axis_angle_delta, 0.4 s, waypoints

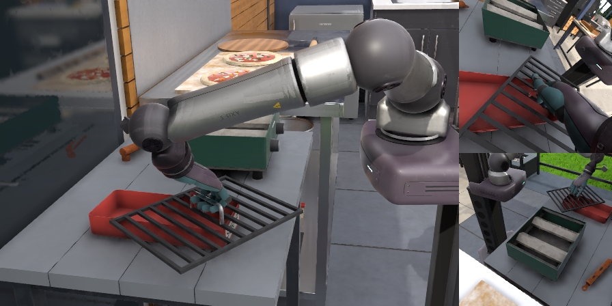R 509 171 876, 18 -5 -98, -67 -74 -9, 0, tips 60 98 79, 23 63 94, 5 64 98, -12 60 94, -31 62 86. Base. Camera 372 1033 1345, 6 -93 -37, -100 -5 -4

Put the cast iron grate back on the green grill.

position: -0.4 -0.5 -0.2; rotation: -0.06 1.00 -0.04 0.3; thumb: -0.4 0.2 -0.1; index: 0.0 -0.6 -0.6; middle: 0.0 -0.7 -0.8; ring: 0.0 -0.6 -0.6; little: 0.1 -0.4 -0.3
base: 0.0 0.0 0.0
